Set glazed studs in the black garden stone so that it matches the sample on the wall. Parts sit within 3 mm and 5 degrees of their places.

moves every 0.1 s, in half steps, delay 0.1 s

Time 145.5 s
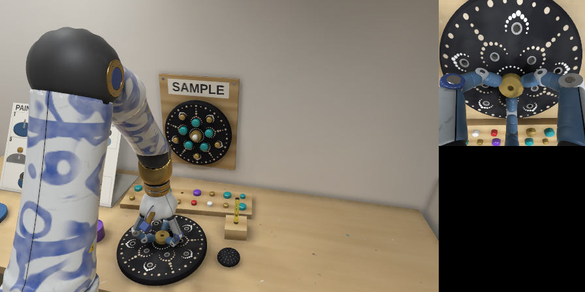C526 R468634388500600500420500561032t500475631i520511631m479512631e464517328

R500514500
R500516500
R500498500i492498498
hold
hold
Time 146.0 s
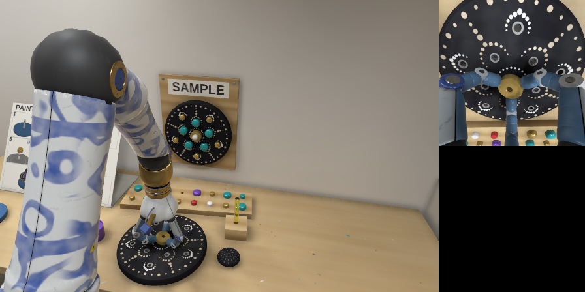C526 R468635388500600500420500561032t500475631i520511630m479512631e464517329

hold
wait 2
R500498500
R499496499
hold
R500502500
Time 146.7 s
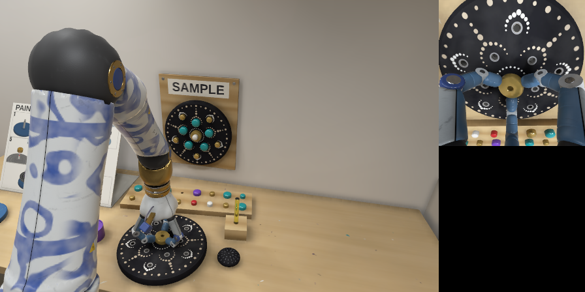C526 R468635388500600500420500561032t500475631i520512631m479512631e464517329

R500508500
R500512500t500505497i493496496
R500514500
R500500500
Ri494497499
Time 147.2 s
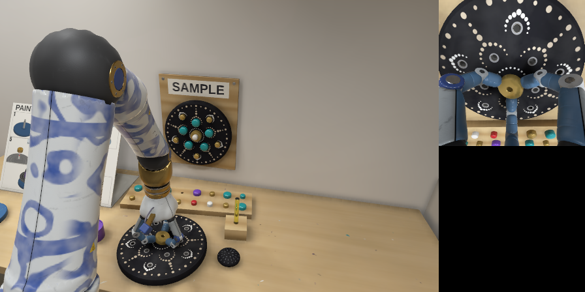C526 R468636388500600500420500561032t500475631i519511629m479512630e464517329

hold
hold
hold
hold
hold
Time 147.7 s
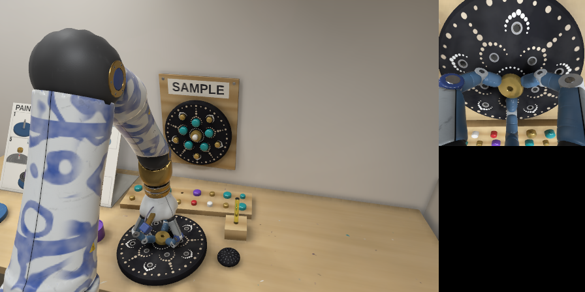C526 R468635388500600500420500561032t500474631i520512631m479512631e464517329

R501498499
R501496499
R501500499
R500504500
R500510500
